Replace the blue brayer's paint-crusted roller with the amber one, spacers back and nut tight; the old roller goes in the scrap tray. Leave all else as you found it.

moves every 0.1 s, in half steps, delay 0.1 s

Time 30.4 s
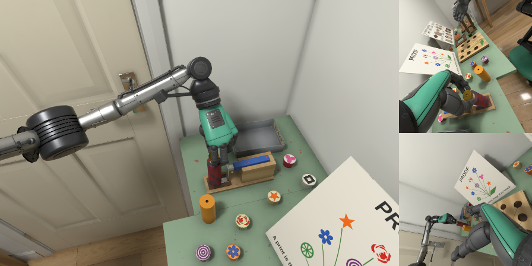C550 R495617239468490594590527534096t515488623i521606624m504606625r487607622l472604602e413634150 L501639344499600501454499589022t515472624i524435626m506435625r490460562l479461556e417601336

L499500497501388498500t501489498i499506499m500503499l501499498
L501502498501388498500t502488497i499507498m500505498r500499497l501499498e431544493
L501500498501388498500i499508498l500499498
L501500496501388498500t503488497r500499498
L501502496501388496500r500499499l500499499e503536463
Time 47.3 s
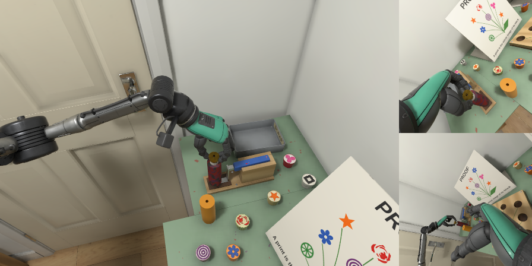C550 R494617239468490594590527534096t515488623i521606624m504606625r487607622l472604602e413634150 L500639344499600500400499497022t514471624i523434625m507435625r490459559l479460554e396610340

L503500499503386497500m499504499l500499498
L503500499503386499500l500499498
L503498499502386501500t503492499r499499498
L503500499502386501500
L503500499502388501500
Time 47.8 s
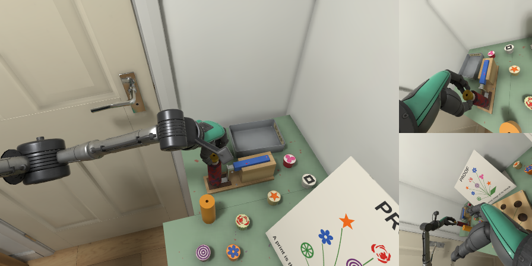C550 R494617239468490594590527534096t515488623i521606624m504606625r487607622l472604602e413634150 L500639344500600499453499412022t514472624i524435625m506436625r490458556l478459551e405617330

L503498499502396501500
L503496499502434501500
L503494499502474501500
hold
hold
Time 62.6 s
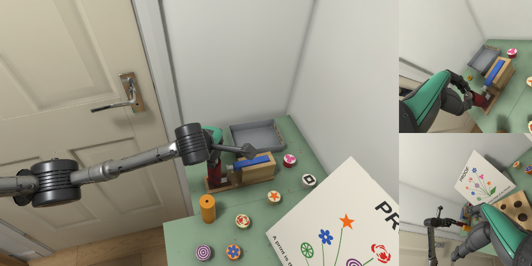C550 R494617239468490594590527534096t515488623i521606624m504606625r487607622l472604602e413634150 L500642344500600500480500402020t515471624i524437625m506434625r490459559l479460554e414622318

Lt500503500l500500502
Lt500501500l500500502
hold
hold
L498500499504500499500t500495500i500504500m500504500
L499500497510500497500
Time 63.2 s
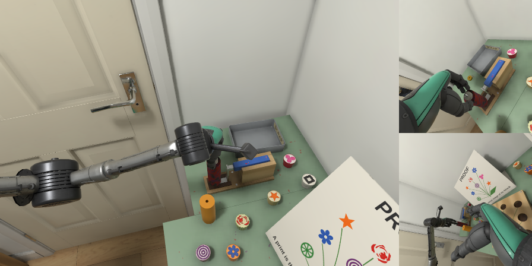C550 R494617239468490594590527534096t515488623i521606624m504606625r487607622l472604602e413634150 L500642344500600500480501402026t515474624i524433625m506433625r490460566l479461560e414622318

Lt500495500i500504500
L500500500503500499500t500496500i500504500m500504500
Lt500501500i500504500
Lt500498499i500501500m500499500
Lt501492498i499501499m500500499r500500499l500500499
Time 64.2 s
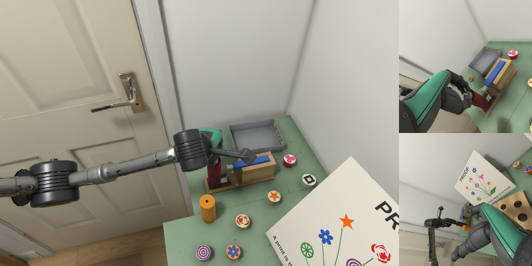C550 R494617239468490594590527534096t515488623i521606624m504606625r487607622l472604602e413634150 L500642344501600505480505402016t515467624i524437625m506437625r490460562l479460556e413622318

L503496499r500500497l500500498
L500492500t501491498l500500498
L500486500r500499497l500499498
L500480500t501490497l500499498
L500476500i500505499m500504499
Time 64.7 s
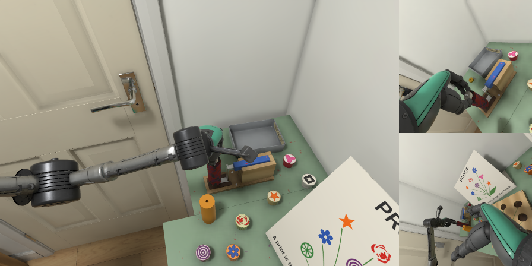C550 R494617239468490594590527534096t515488623i521606624m504606625r487607622l472604602e413634150 L500640344501600505480505402015t515467624i523438625m506437625r490460558l479460553e413622318

L500474500r500499499l500499499
L503472497i499506498m500505498l500499499
L521480484t502490497r499499499
L541496468r499499499
L556522456497500501500
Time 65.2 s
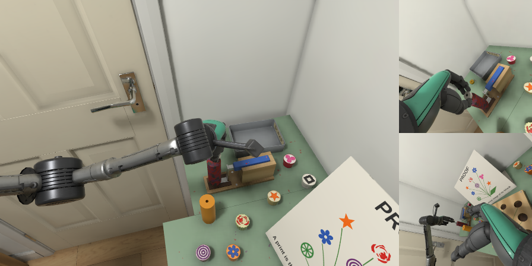C550 R494617239468490594590527534096t515488623i521606624m504606625r487607622l472604602e413634150 L503634342501600505479505402015t515467624i524438625m506437625r490458556l478459551e417620318

L562544450t502489497m500505498r500499499
L565554449i499506498
L565558449498500499500
L560562451
L554570455498502499500
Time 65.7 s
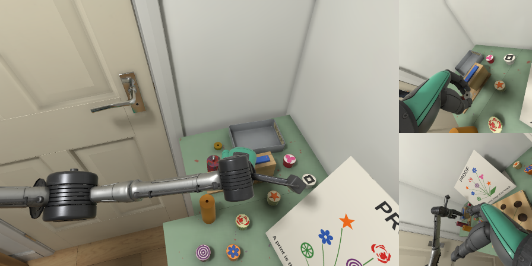C550 R494617239468490594590527534096t515488623i521606624m504606625r487607622l472604602e413634150 L520647328500600502480502402015t515467624i523438625m506437625r490457556l478458551e429616307

L541578468496502499500
L526582481
L512574491498500499500
L503560497
L499540502
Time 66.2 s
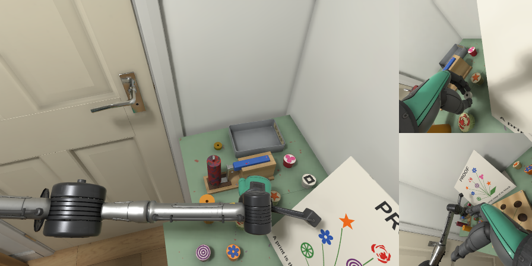C550 R494617239468490594590527534096t515488623i521606624m504606625r487607622l472604602e413634150 L528667322499600500479500402015t515467624i523438625m506437625r490457556l478458551e437611298

L499526502
L500518500
L500514500
L500508500
hold
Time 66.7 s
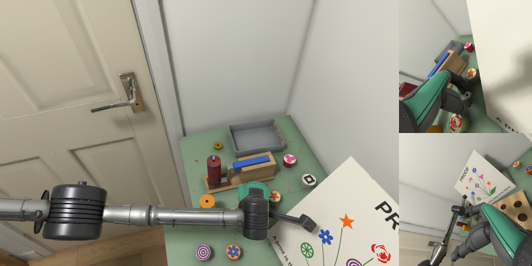C550 R494617239468490594590527534096t515488623i521606624m504606625r487607622l472604602e413634150 L528673322500600500479500402015t515467624i523438625m506437625r490457556l478458551e438610296

hold
Lt501491498i500504499m500504499
Lt500497500i500502500m500501500
Lt500501500i500499500m500499500
L499498502t500502500i499499500
L499494502t500502500i499498500m500498500
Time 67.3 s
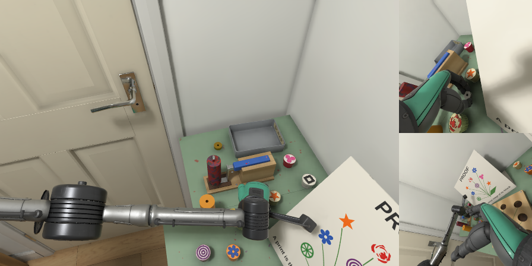C550 R494617239468490594590527534096t515488623i521606624m504606625r487607622l472604602e413634150 L528673322500600500479500402016t515468625i524437625m506436625r490457556l478458551e438610296

L500488500t500502500i500498500m500498500
L498480499t500506500i500494500m500494500r500501501l500501501
L498468499499500497500t500512500i500489500m500489500r500503503
L498448499497500490500t500516500i500485500m500485500r500502506l501502505e479518522
L496428499495500483500t500514500i500487500m500487500r500501504l501501504
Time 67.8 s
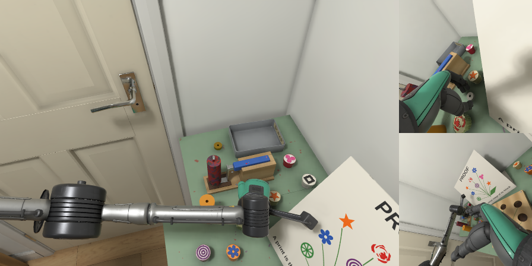C550 R494617239468490594590527534096t515488623i521606624m504606625r487607622l472604602e413634150 L528669322501600500479500402031t515475625i523430625m506429625r490459557l478459552e436612297

L493408502495500479500r500500503e465524541
L488398504494500475500r500499504l501501503e463520546
L471402515492502468500r500500504e447530541
L452414528491502465500e429540539
L427442544491500465500r500500502l500500501
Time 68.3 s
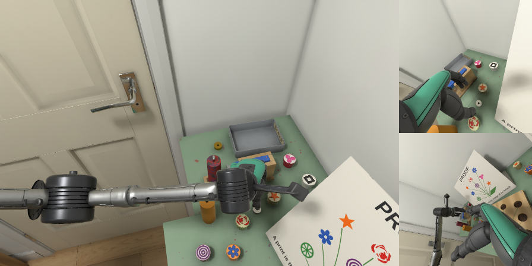C550 R495617239468490594590527534096t515488623i521606624m504606625r487607622l472604602e413634150 L526645323523597495479500402058t515489625i523417625m506417625r490460564l479461558e426619307

L411472555492500468500l500500501
L404490562494500470500
L404500562493500472500l500499501
L410508557494500475500
L419512550495500477500
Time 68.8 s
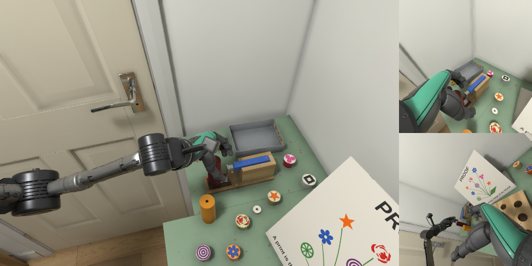C550 R494617239468490594590527534096t515488623i521606624m504606625r487607622l472604602e413634150 L504636337551586489479500402058t515489625i523417625m506417625r490460566l479461559e395630317

L440516538496500482500
L461516527496500486500
L481512512
hold
hold
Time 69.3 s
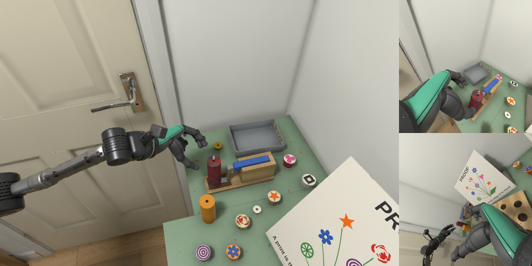C550 R494617239468490594590527534096t515488623i521606624m504606625r487607622l472604602e413634150 L490639347563576486479500402058t515489625i523417625m506417625r490460566l479461560e374631317

hold
hold
L513516500t501499500
L526532499t501495500i500503500m500503500r500500499l500500499e515502499
L531538496t500498500i500502500m500502500r500501500l500501500
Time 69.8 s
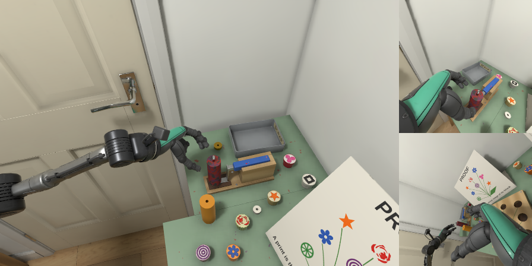C550 R494617239468490594590527534096t515488623i521606624m504606625r487607622l472604602e413634150 L492642346563577486479500402057t515489625i523417625m506417625r490460566l479461559e375632316

L531536496t500497500r500501500
L527534495t500493499i500504500m500504500r500500498l500500499
L524528493t500499500i500501500m500501500r500499500l500499500
L514514496t500502500
Lr500500501l501500501
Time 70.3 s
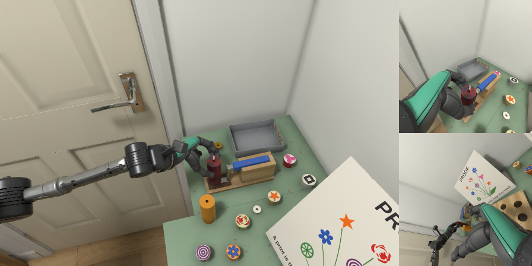C550 R494617239468490594590527534096t515488623i521606624m504606625r487607622l472604602e413634150 L499651345563577486479500402048t515483624i523421625m506420625r490460565l478461559e381633314

hold
hold
Lt500494500i500506500m500505500
Lt500488500i500511500m500511500
Li500511500m500512500
Lt500496500i500501500m500501500
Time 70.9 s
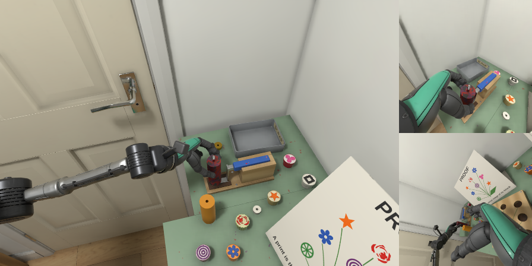C550 R494617239468490594590527534096t515488623i521606624m504606625r487607622l472604602e413634150 L499651345563577486479500402036t515478625i523428626m506427625r490460566l479461560e381633314

Lt501492498i500503499m500502499r500500498l500500498
Lt501486496i499505498m500505498r500500497
Li499507499m500507498r500500497l501500497
Lt501488497i499508499m500508498r500500497
L500490500r500500497l501500497
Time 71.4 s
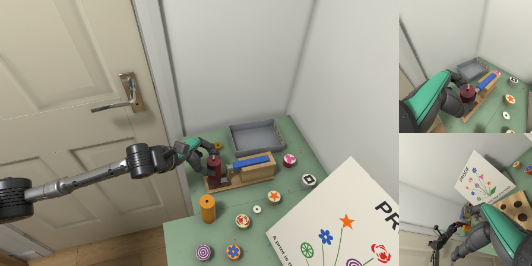C550 R494617239468490594590527534096t515488623i521606624m504606625r487607622l472604602e413634150 L499651345563577486479500402032t515475624i523429625m506428625r490460563l479461557e381633314

L500480500r500500497
L499470502t501487497r500500497l500500498
L500462500i500506498r500499497l500500498
L498444499
L498428499r500499498l500499498e515488522
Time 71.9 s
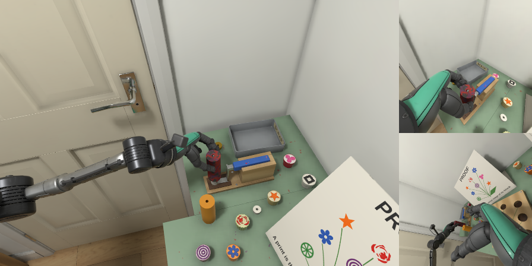C550 R494617239468490594590527534096t515488623i521606624m504606625r487607622l472604602e413634150 L499644345563577486479500402031t515476624i524430625m507429625r491460558l479461553e382632315

L500418500e522486527
L500414500e530486523
L500412500i499506499r499499499l500499499e533484520
L503416503e537482521
L516440521500498500500
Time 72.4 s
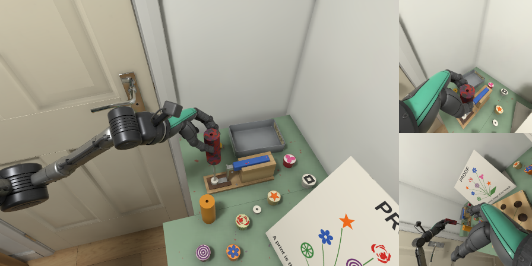C550 R494617239468490594590527534096t515488623i521606624m504606625r487607622l472604602e413634150 L499622345563577486479500402031t515475624i524430625m507429625r490459557l479459551e389629321

L532474543500496500500r500498499l500499500
L547510559500496500500
L555536568502496501500
L556548571502496501500
L555550572500494500500
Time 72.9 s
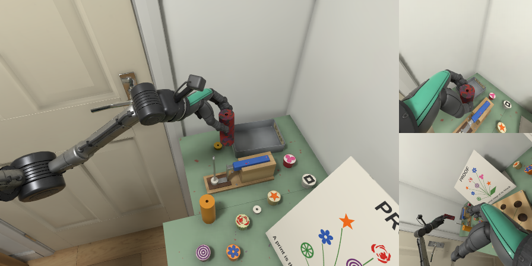C550 R494617239468490594590527534096t515488623i521606624m504606625r487607622l472604602e413634150 L510621359562577488482500402031t515475624i524430625m507429625r490457556l478458551e399624324

L554552570500494500500
L553556567502494501500
L545560558
L537558547503494499500
L524548534
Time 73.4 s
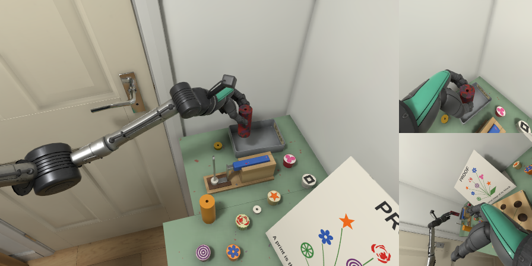C550 R495617239468490594590527534096t515488623i521606624m504606625r487607622l472604602e413634150 L524636376562578491486499401031t515475624i524430625m507429625r490457556l478458551e411618325

L514536520500496500500
L506520506
hold
L498500499
hold
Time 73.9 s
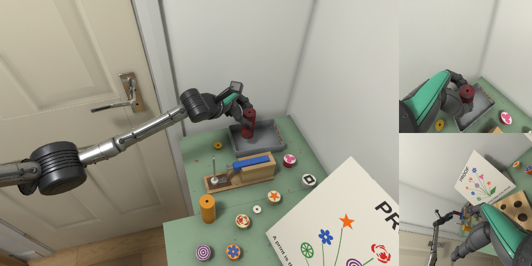C550 R494617239468490594590527534096t515488623i521606624m504606625r487607622l472604602e413634150 L527643380562578492488500401031t515475624i524430625m507429625r490457556l478458551e416616324

hold
L500498500
Lt502487498
hold
L500502500
L497516501502500501500
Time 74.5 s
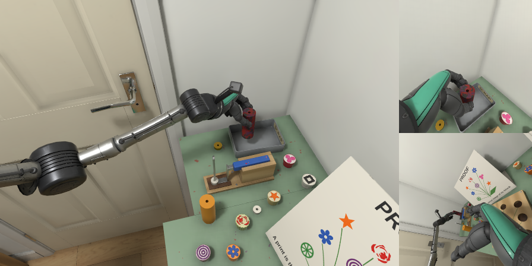C550 R494617239468490594590527534096t515488623i521606624m504606625r487607622l472604602e413634150 L527643380562578492488500401032t515476624i524430625m507429625r490457556l478458551e416616324

L497534503
L497544503
L499542502502500501500
L500532500
L500522500e499498502
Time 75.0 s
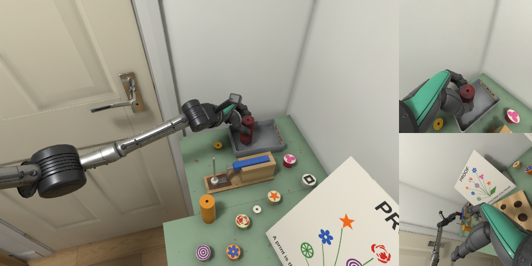C550 R494617239468490594590527534096t515488623i521606624m504606625r487607622l472604602e413634150 L526653381562578493488501401032t516476625i524430625m507429625r490457556l478458551e416617323

L498516499
L497514501
hold
hold
hold
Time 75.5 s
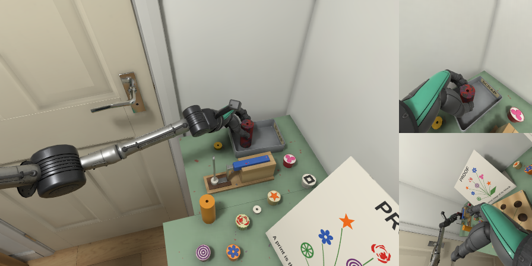C550 R494617239468490594590527534096t515488623i521606624m504606625r487607622l472604602e413634150 L526656381562578493488501401032t516476625i524430625m507429625r490457556l478458551e416617323

L500502500
L500504500
L500506500499500502500
L500498500500500500500
L501498498500500500500
hold
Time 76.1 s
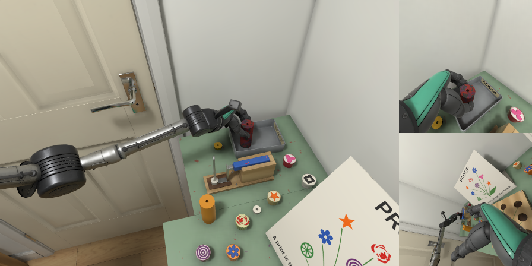C550 R494617239468490594590527534096t515488623i521606624m504606625r487607622l472604602e413634150 L526656381562578493488501401032t516476625i524430625m507429625r490457556l478458551e416617323

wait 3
Lt500492498i499504499m500505498
Lt500498500i500501500m500501500
Lt500501500i500499500m500499500
Lt500501500i500498500m500498500
L498498499t500502500i500498500m500498500
L496494501t500502500i500498500m500498500
L487484502t500507500i500494500m500494500r500501502l500501501
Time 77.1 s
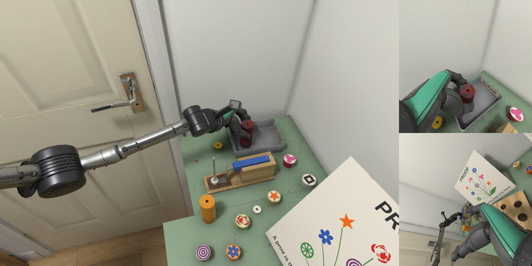C550 R494617239468490594590527534096t515488623i521606624m504606625r487607622l472604602e413634150 L526656380562578493488501401037t516478625i524427625m507426625r490457556l478458551e416617323

L480474502t499511500i500489500m500489500r500504504l500500503
L471464503m500492500r500501505l500501504
L464456500i500496500r500501503
L465450484500504500500r500499504l501503504
L470450464498508499500l501502503
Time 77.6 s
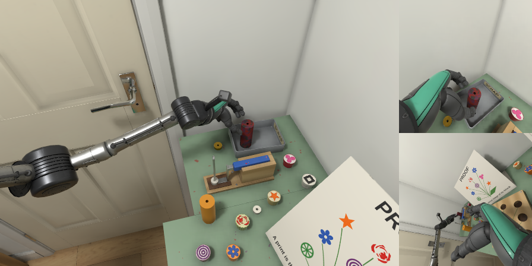C550 R494617239468490594590527534096t515488623i521606624m504606625r487607622l472604602e413634150 L519647381562578494488501401058t515489625i524417625m507417625r490459561l478459555e409620325

L464456441498510499500r500499503l501501503
L454462425500510500500r500500502
L449466416500510500500l500500502
L448470414498512499500r500501501l500500501e441518494
L448476414498512499500r500501501e441516494
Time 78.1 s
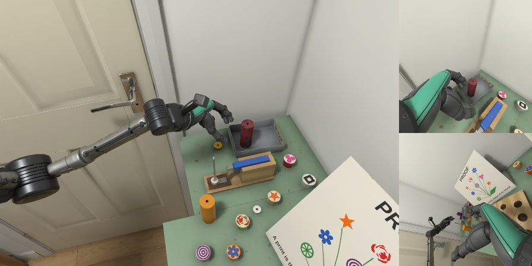C550 R494617239468490594590527534096t515488623i521606624m504606625r487607622l472604602e413634150 L507636363562578489480502402058t515489625i524417625m507417625r490459565l479461559e395626324

L448482414498512499500
L448492414498512499500
L446502413498512499500
L446516413498512499500
L449528416498512499500
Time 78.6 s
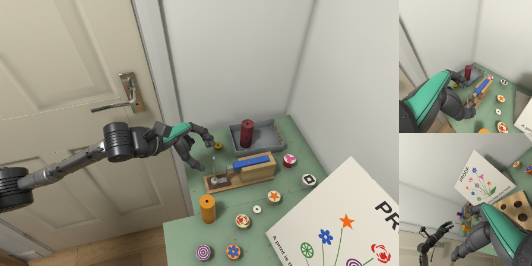C550 R494617239468490594590527534096t515488623i521606624m504606625r487607622l472604602e413634150 L493633340561577482470501405058t515489625i524417625m507417625r490460566l479461560e379630319

L459538424498512499500e439504474
L471544437498510499500
L487544459497508501500
L498536480497506501500
L503520492500504500500
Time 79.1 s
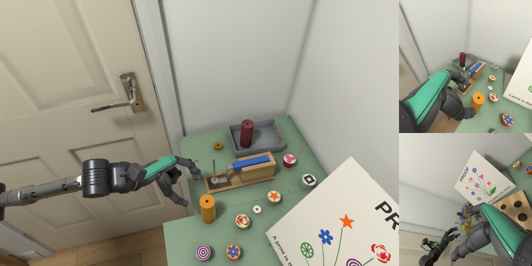C550 R494617239468490594590527534096t515488623i521606624m504606625r487607622l472604602e413634150 L485644323559577476462500407058t515489625i524417625m507417625r490460566l479461560e365632312

L503506499
hold
hold
hold
L511516498t500499500i500501500m500501500
L524532493498500499500t500495500i500503500m500503500r500500499l500500499
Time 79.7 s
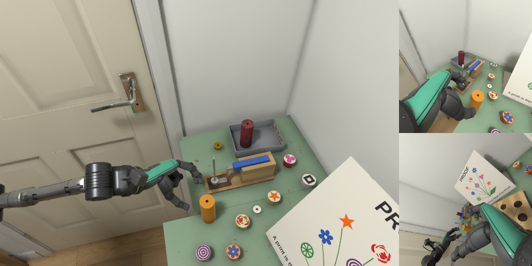C550 R494617239468490594590527534096t515488623i521606624m504606625r487607622l472604602e413634150 L486646323559577475461501408058t515489625i524417625m507417625r490460566l479461560e364632312

L531538490t500498500i500502500m500502500r500500501l501500500
L529536489t500497500i500502500m500502500r500500501
L527534488t500492499i500505500m499505500r500500498l500499499
L522528491t500500499i500501500m500501500r499500500l500499500
L513516494t500502500i500499500l500500501
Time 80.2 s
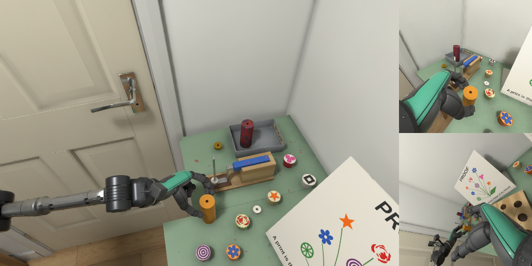C550 R494617239468490594590527534096t515488623i521606624m504606625r487607622l472604602e413634150 L493656320559576474461500408046t515482624i524422625m506421625r490460565l479461559e370635308

Lm500498500r500500501
hold
hold
L500498500500498500500t500494500i500506500m500506500
Lt500488500i500511500m500511500
L500500500t500492500i500508500m500508500
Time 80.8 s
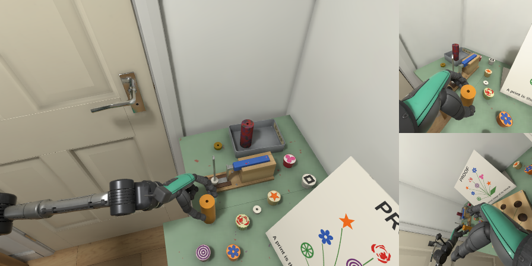C550 R494617239468490594590527534096t515488623i521606624m504606625r487607622l472604602e413634150 L494657320560576475462500408045t515483625i524423625m506423625r490460566l479461560e371635307

Lt500495499i500502499m500502499l500500499
Lt501491498i499503499m500503499r500500497l500500497
Lt501486497i499505499m500505498l501500497
Lt501488497m500506498r500500497
L500498500t500488497i499507499m500507498r500500497l501499497
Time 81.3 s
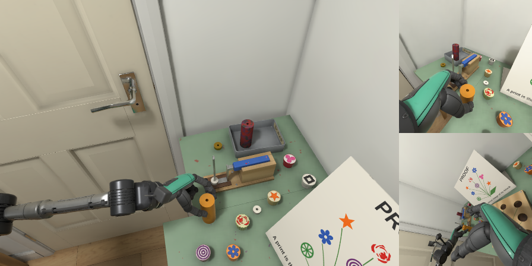C550 R494617239468490594590527534096t515488623i521606624m504606625r487607622l472604602e413634150 L494657320560576475462500408032t516475624i523429625m506428625r490460563l479461557e371635307

L500492500
L500482500r500500497l500500498
L500476500i500506499r500500497l500500498e504494514
L500472500e505494515
L500458500r500499497l500499498
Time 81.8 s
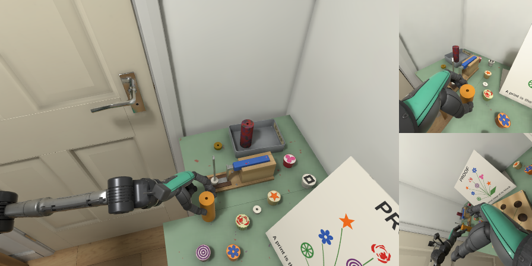C550 R494617239468490594590527534096t515488623i521606624m504606625r487607622l472604602e413634150 L494653320560576475462500408032t515476624i524430625m506429625r490460559l479460554e372635308

L499444502
L500434506499496502500
L502428513501492503500r499499499l500499499
L505418527501490503500
L509410541501490503500e553488529
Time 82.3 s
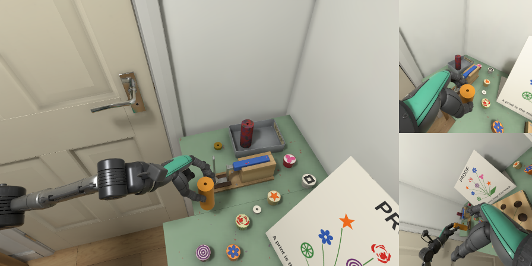C550 R494617239468490594590527534096t515488623i521606624m504606625r487607622l472604602e413634150 L494637322560577478465500406032t515476624i524430625m506429625r490459557l478459552e377634310

L510408550501490503500r500498499e558482535
L510416556501488503500e558480533
L513440566499488502500e550480528
L515466571500490500500e534482525
L513488560502492501500e517486517
